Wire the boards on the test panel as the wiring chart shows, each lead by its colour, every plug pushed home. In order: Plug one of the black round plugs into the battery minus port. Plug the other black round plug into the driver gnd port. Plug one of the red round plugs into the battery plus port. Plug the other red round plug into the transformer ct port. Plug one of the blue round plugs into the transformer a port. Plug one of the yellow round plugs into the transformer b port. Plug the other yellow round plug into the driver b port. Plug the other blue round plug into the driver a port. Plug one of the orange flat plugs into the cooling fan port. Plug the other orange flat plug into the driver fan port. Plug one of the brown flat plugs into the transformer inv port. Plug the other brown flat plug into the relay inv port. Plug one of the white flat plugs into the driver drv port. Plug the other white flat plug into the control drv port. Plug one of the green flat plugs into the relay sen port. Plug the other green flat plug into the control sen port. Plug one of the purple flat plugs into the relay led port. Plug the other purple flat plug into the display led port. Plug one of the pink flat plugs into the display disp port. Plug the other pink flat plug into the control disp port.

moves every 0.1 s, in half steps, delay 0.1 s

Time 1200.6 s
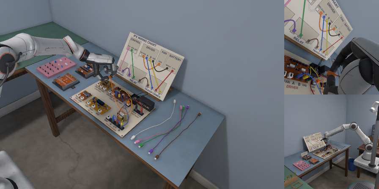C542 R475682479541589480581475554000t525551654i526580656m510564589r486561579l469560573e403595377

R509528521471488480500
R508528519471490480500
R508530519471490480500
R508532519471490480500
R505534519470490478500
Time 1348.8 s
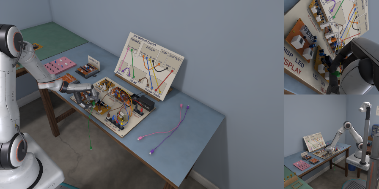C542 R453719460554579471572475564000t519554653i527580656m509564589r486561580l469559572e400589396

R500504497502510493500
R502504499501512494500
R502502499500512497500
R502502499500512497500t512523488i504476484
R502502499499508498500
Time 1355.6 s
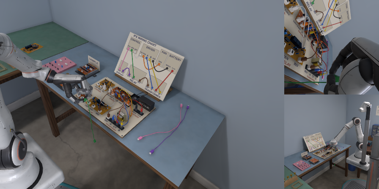C542 R448688436552575459578477558000t525554655i527575654m509565588r486561579l468560572e400574364

R532416441486506501500
R540414444486506501500
R542414447487508500500
R545414451487508500500
R545414451487506500500
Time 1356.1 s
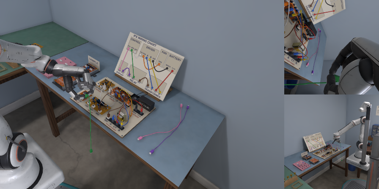C542 R456665419548571449581485556000t525554655i527575654m509565588r486561579l468559572e402571340

R544414449486506499500
R544414449486506499500t503526482i504483490
R545414451487506500500
R546412449487506500500
R549412452486504499500
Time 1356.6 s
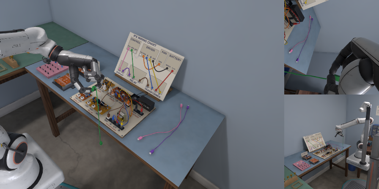C542 R467642406545566439584493554000t525555655i527575654m509565588r486561579l468559572e400573325

R557416459489502499500
R566420464492502499500
R575428472497498500500
R584432480501494502500
R590436486504492502500
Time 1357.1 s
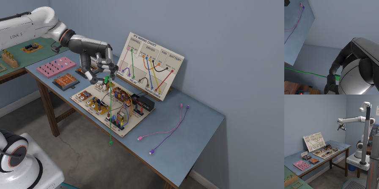C542 R483620395542562434585498553000t524555655i527575654m509565588r486561579l468559572e394575320

R593440494506490501500t502525481i503483491
R596448507506488501500
R597460524506486501500
R591476545507482502500t505523487i503480488
R585488560509476505500t505522488i503479488
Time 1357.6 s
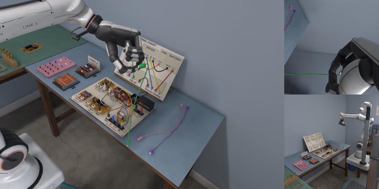C542 R508607396545567440580499560000t523560652i528573653m509565589r486561579l468559572e392573330

R578498570509474505500
R556502555508480504500t506524486i504478486
R523504525
R504498502503496497500
R500498497t506524485
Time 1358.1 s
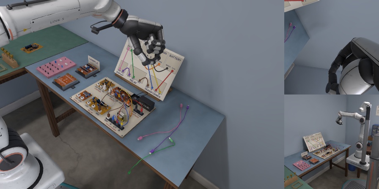C542 R524606410549572451570500571000t522559653i527572655m509565589r486561579l468559572e401571342

Rt505520488i504482488m500501498r500502497l500501498
Rt504515491i503486491m500501496r500501497l500501497
Rt504510493i503491494r500501497
Rt503506496i502495497m500501497r499501497l500501498
Rt502501498i499500499m500501497
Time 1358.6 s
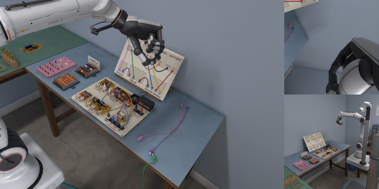C542 R524606410550572452569499572000t523559653i531572654m509566585r486562576l468560569e400571341

Rt501496500i496505502m500500499r499502499l500501500
Rt501497500m500498505r500500504l502498504
Rm500497508r501498506l502497506
Rt501506498i501494497m500498510r501497507l502497507
Rt503517492i503484491m500499506r500498505
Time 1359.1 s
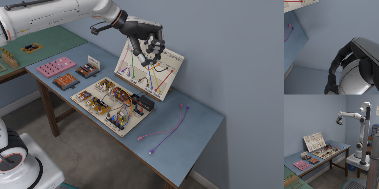C542 R524606410551572453569499572000t524555653i528576656m509564588r486561579l468559572e400571341

Rt504524486i504478484m500500501r500500501l501500501
Rt504519489i505482488m500500496r499501496l500501497
Rt503514492i504487491r500501496
Rt502509494i503491494m500501496r499501496l500501497
Rt502504497i503496497m500501496r500501497l500501497
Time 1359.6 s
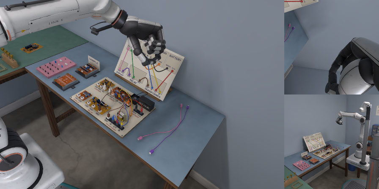C542 R524606410551572453569499572000t524559652i527573654m509563590r486560580l469559573e400571341

Rt501499499i502501499m500501496r500501497l500501497
R499500498t499495502i497505502m500501496r500501497l500501497
R499506498t499495502i498505502m500500501r500501501l501500501e500508500
R499514498m500499506r500499505l502499504e500516500
R499522498t500496502i499504502m499497520r500496517l502495515e501524502
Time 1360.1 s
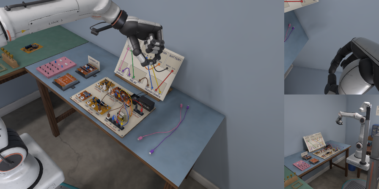C542 R524607410551572453569499572000t524554653i528578656m509564586r486561577l468560570e400573341

R500526497t500500501i499501501r500496515l501496513e501530502
R500534497i499499501e501536502
R499542498t500503500i499497500m500501503e500540500
R500546500e500542500
R500552500t501502501i500498500e500542500
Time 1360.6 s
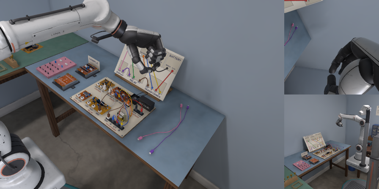C542 R524616410550572452569499572000t524554654i527578657m509561605r486557594l469555584e400580341

R500546497t501502498i500497497r500500499l501500500e500540500
R499540498t502513493i502488491m500500496r500501496l501501497e500540500
R499534498t503522487i504480485r500500496l501501496e500540500
R499542498m500500495r500500496l501501496e500542500
R500544497t503515491i503487492m500500495r500500496l501501496e500544500
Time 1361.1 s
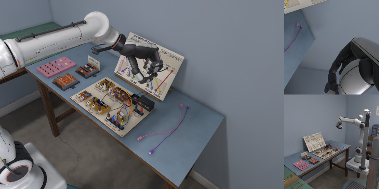C542 R524628410551572452569499572000t524559652i527574653m509562602r486558590l470556582e400592341

R500542497t502510494i502491495r500500496e500542500
R499538498t501505497i501496498m500500496r499501496l500501497e501542502
R499540498t501500499i501500500m500500496r499501496l500501497e501542502
R500540500t500496501i499505502m500500496r500501496l500501497e501542502
R500538500t499494502i499506503m500500496r500501496l500501497e501540502
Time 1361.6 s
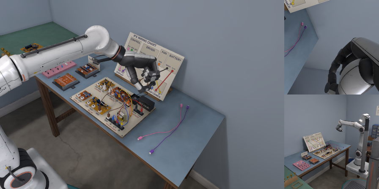C542 R524640410550572452569499572000t525558652i528574654m509562595r486558584l470558576e400603341

R499540498m500501497r500502498e500540500
R499542498t501507496i501492496m500501501r499501501l500499501e500542500
R499540498t503519490i504481489e501542502
R499540498t504524487i505477485m500501500r500501500l501500500e501542502
R500540497t503518490i504483489m500501496r500501497l500501497e501542502
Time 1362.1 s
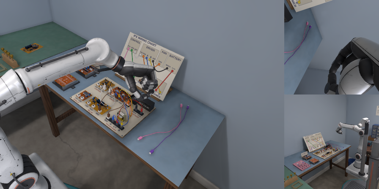C542 R524652410550572452569499572000t525558651i527574653m509563593r485559583l469558575e400617341

R500542497t502512494i503488493e501542502
R500538500t500494504i500506504m500498514r500497512l501497511e501540502
R500540500t500495504i500505504e501542502
R499540498i500505503e500542500
R499542498t500500501r500500503e500542500
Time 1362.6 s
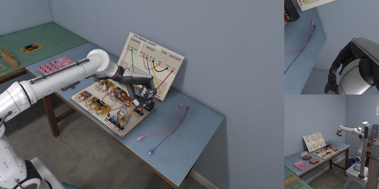C542 R524662410551572452569499572000t524556653i527577656m509561602r486557591l470555582e400626341

R499540498t500502500e500540500
R499538498e501540502
R500540497t500498500i499505500e501540502
R500540500t501505497i501498497m500500499r500500499l500500499e501542502
R500540500t502515492i502488491m500500496r500500496l501500496e501542502
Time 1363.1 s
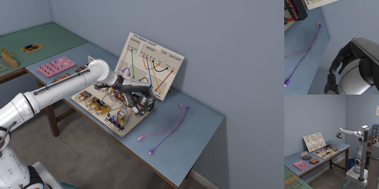C542 R524675410550572452569499572000t524555654i526582657m509562605r486557594l470555585e400639341

R499538498t504524486i505479485m500499495e501542502
R500540497m500500495r500500496l501501496e500542500
R500540497t503513492i504487492m500500495r500500496l501501496e500542500
R500540500t502508495i503492495m500500496r500500496e501540502
R500538500t500504497i499496497m500500496r500501496l500501497e501540502
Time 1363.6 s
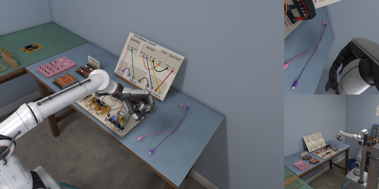C542 R524686410551572452569499572000t526562650i533576652m509562598r486557587l470556579e400651341

R499532498t498499499i492503501m500500496r500501496l500501497e501540502
R499526498t498495502i496505503m500500496r500501496l500501497e501538502
R499518498t499492503i498507503m500500496r499501496l500501497e501526502
R500510500t500496501i500502501m500501497r499502498e501512502
Rt502509495i502489494m500502500r499502500l500501500
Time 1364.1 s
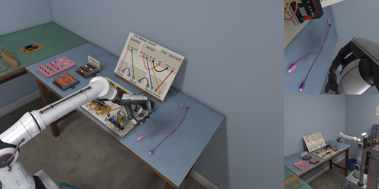C542 R524693410550572452569499572000t524557652i527582655m509562592r486558582l470558574e400658341

Rt503521488i504478487r500502501l500500501
Rt503521489i503479488m500501500r500502499l500501500
Rt503515493i504485492m500501496r500501497l500501497
Rt502510495i503490495r500501497
Rt502506497i503494497m500501496r500501497l500501497 B499501500
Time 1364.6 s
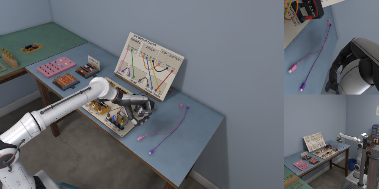C542 R524693410551572452569499572000t524561650i527576653m509564589r486560580l469560572e400659341

Rt501501499i502499499m500501496r500501497l500501497 B493508500
Rt500496501i498503501r500501497l499501497 B483519500
Rt499492503i497507503m500501497r500501497l499501498 B473530500
Rt499493503m500499503r500500502l501499502 B466538500
Rt500502499i500497499m500498508r500498506l502497506 B463542500
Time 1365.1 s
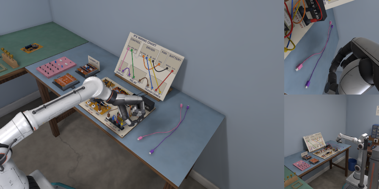C542 R512693409550572452570499572000t524555652i527581655m509565584r486562575l467561568e385659341

Rt502515492i503484491m500498509r500498507l502497506 B463543500
Rt504524486i505476485m500499504r500499503l501499503 B465540500
Rt503518490i502483489m500500499r499501499l501501500 B471532500
Rt502513493i500488493m500501496r499501496l500501497 B479523500
Rt503508496i503493496m500501496l500501497 B490512501
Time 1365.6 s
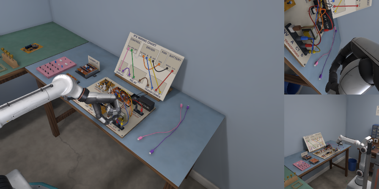C542 R485693409551572452569499572000t523560649i527575652m509563592r486560582l469558574e362659340

Rt501503498i500497498m500501496r500501497l500501497
Rt500499500i496502501m500501496r500501497l500501497
Rt499494502i497506503m500501496r500501497
Rt499492503i498507503m500501499r500502499l500501500
Rt500494503m500499505r500500503l501499504
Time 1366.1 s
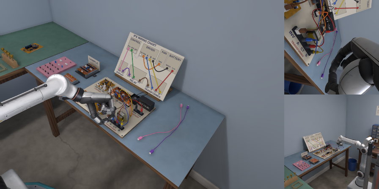C542 R482694409551572453569499572000t524558651i528577654m509565585r486561576l468560569e358659340

Rt502508497i502492496m500498509r500498506l501498506
Rt503520490i503480489r500498505
Rt504524487i504477486m500500502r500499502l501499501
Rt503517491i503484491m500501496r500501497l500501498
Rt503513493i503488493m500500497r500501498
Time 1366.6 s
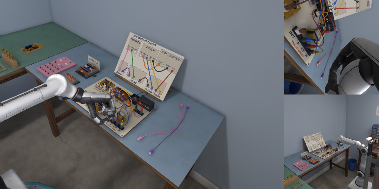C542 R482693409551572453569499572000t524559651i527576653m509563593r486560582l469558574e358659340

R488504479503508503500t503510494i503491494m500499499r500500499l500500499
R471514449508520506500t501496500i500504500m500498507r500498506l500500503
R459522425512530508500t499482504i495516503m499501510r500497512l502496507
R455526416513534510500t499478505i496520504m499502511l501498506
R460536419513534510500t499485503i497514503m500500509l501499504
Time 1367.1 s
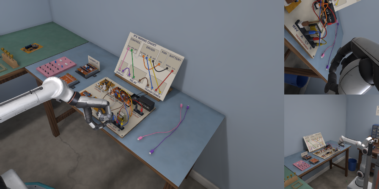C542 R476697399542576451578498562000t525555651i528580653m509562596r486558586l468558576e353659336

R468548423513534510500m500498506r499500503l501500502
R480560434512536508500t500501500i499500501l501500502
R493568447514536504500i499499500r500499502l500500502
R503572462514536501500i499498500l500500502
R509574470516536500500i500498500l500500503
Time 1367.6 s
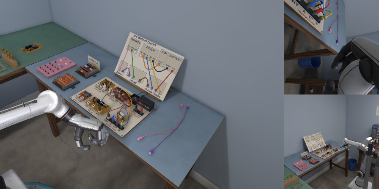C542 R468713380519586453595496532015t524541655i525593657m509562605r486557594l469556582e346661331

R513578474516534500500t500501500
R514576476516532500500i500499500l501499502
R514578476516534500500
R514576476514534499500
R513576474514534499500
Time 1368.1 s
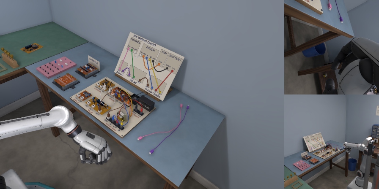C542 R470733374505592462600495502014t524542655i525592657m509562605r486557594l470555585e349660335

R513576474516534500500
R511574476516534500500
R512576477514534499500t501501500
R514576479514532499500
R514578479516534500500t500501500
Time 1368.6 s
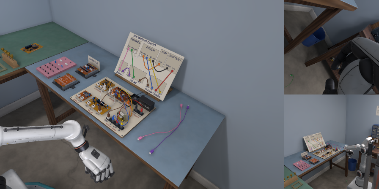C542 R473754368495597476595497469014t524542655i525592657m509562605r486557594l470555585e358659341

R515574483515532496500
R514570489510530490500
R514566491507528487500
R513566494507528487500
R513568494507528487500
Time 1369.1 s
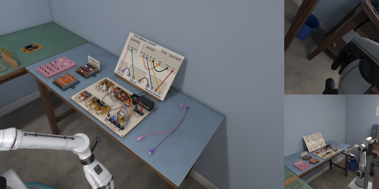C542 R477774365495599490581499442013t524543655i525592657m509562605r486557594l470555585e370659347

R515570496507528487500
R517570496508530488500
R517572496508532488500
R517574496507532487500
R516574497507532487500
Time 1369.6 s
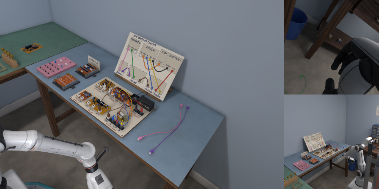C542 R482794364504600498561496421013t524543655i525592657m509562605r486557594l470555585e386663354

R517576496509532485500
R517580496509534485500
R517578496510534487500
R520576499509534485500
R523578502509532485500
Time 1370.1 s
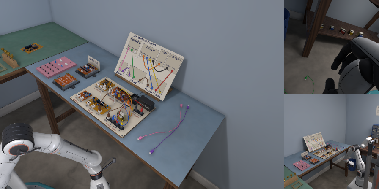C542 R488815363516599503533497406013t524543655i525592657m509562605r486557594l470555585e404673363

R526580507508530488500
R534584513505522491500
R542586523503512495500
R546586532502506496500
R550586536500504497500
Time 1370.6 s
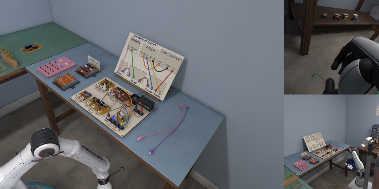C542 R499841367526596503509501400013t524543655i525592657m509562605r486557594l470555585e425697374

R552584538500502497500
R552582538500502497500
R551584541502504496500
R551582541502504496500
R550578536
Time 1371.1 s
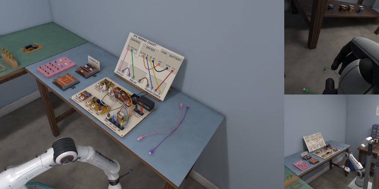C542 R512863377528596501504500400013t524543655i525592657m509562605r486557594l470555585e435719381

R545570533502502499500
R532548523
R514518511
R504498505502498496500
R501494502
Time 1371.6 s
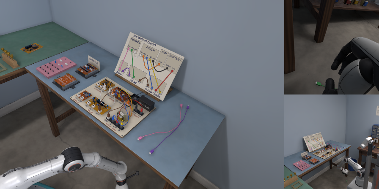C542 R521879384529596501502500400013t524543655i525592657m509562605r486557594l470555585e438740384

hold
hold
hold
hold
R501496502
hold
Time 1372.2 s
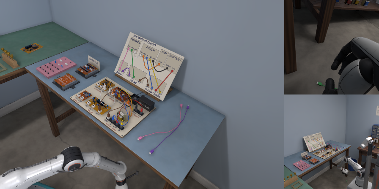C542 R521878384530595501502501400013t524543655i525592657m509562605r486557594l470555585e438740384

hold
hold
R500502500
R500512500e500516500
R500526500e498528501
R497538500e500540500
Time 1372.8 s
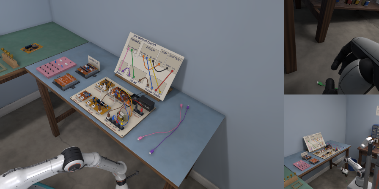C542 R522880384530596501502501400013t524543655i525592657m509562605r486557594l470555585e438741384

R500546500500500500500e500548500
R500550500e500554500
R500546500e500550500
R497542500e500544500
R500542500e500544500
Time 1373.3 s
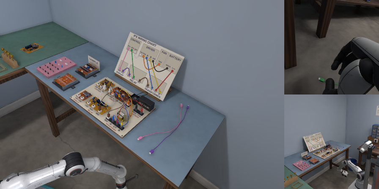C542 R522892384529596501502501400013t524543655i525592657m509562605r486557594l470555585e438754384

R500538500e500542500
R499536498e500538500
R500538500e499538498
R500538500e500542500
R500542500e499542498
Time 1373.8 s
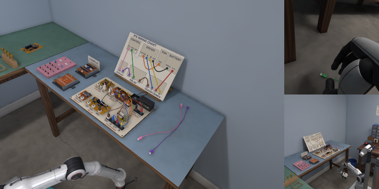C542 R522904384529596501502501400013t524543655i525592657m509562605r486557594l470555585e438765384

R500538500e500542500
R500534500e500538500
R500520500e498524501
R500508500
hold
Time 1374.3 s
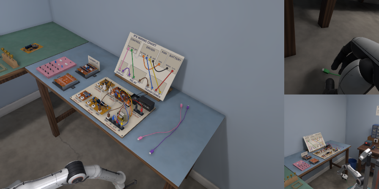C542 R522914384529596501502501400013t524543655i525592657m509562605r486557594l470555585e438775384

R500498500
hold
hold
R505520481t500501500i500499500
R510540461i500499499
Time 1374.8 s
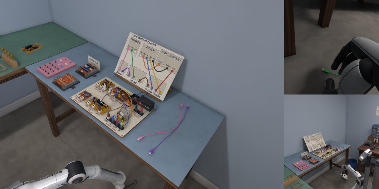C542 R522914384529596501502501400013t524543655i525592657m509562605r486557594l470555585e438777383

R507546455t501505498i501495498m500500497r500501497l500501498
R508536462t500499500i500501500m500501500r500500499l501500500
R506532469t500503499i500497499m500500499r500500498l500500499
R505532475t500499501i500500501m500500502r500500501l500500501
R503530485t500502499i500498499m500499500r500501500l500500499
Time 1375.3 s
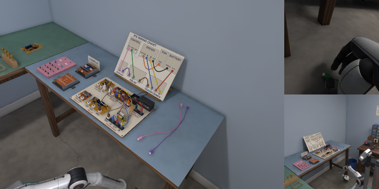C542 R524924374529596501502501400010t524544654i525591656m509562604r486557593l470556584e441784379

R502528490t501507497i501493497m500500496r500501497l500501497
R500524497t500501500i500500499m500500501r500500501l500500501
R499520498t500504499i500497499m500501499r500500499l501500499
R500518500t499496502i499503502m500500503r500500502l500500502
R500516500l500500501
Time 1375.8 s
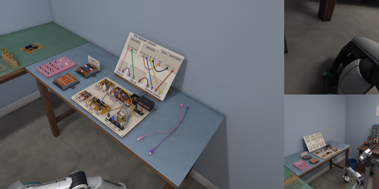C542 R524932372529596501502501400004t525549653i525587655m509562603r486557592l470556583e441793377

R500508500t500496502m500500502
Rt500495503i499502502
Rt500494504i499503503
hold
Rt500498503i500501502
R498506501t500502502i500498502
R498504501
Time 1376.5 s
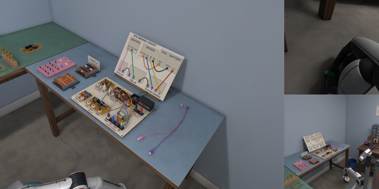C542 R524933372530596501502501400004t524549653i525587655m509561605r486557593l469556584e441793377

Rt500503501i500497501
R500506500i500496501
R500504500i500495500
Rt500503501
Ri501495500
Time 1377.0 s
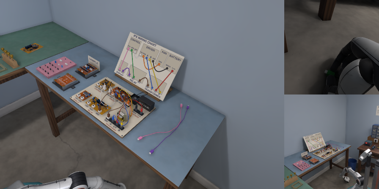C542 R525933372529596501502501400000t524551654i525584656m509561605r486557593l469556584e441793377

Rt501502499i501496499m500500499r500500499l501500499
Rt501507496i501492496m500500496r500500496l501500496
R499504498t502511494i502489493m500500495
Ri502490494m500500495r500500496l501501496
Rt501512496i502489495m500500495r500500496l501501497
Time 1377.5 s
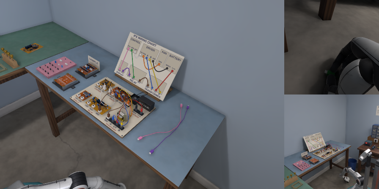C542 R525933372529596501502501400000t525552653i526582655m509561601r486557590l470556581e441793377

Rm500500496r500500496l501501497
Rm500500496r499501496l500501497
Rt501511495m500500496r499501496l500501497
Rm500500496r500501496l500501497
R500494500m500501496r500501496l500501497
